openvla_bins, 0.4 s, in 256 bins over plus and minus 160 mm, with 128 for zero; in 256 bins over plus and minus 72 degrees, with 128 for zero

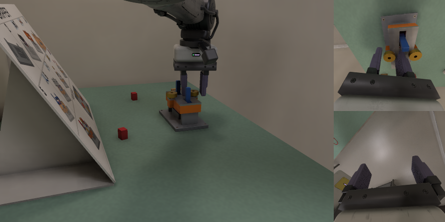R 368 -296 672, -12 96 25, 15 -24 96, 94. L 63 -52 714, -1 94 33, -100 0 -3, 33. Base. Camera 264, 1 -94 -33

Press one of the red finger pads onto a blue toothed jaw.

128 128 128 128 128 128 255 128 117 124 128 127 128 91 128 128 128
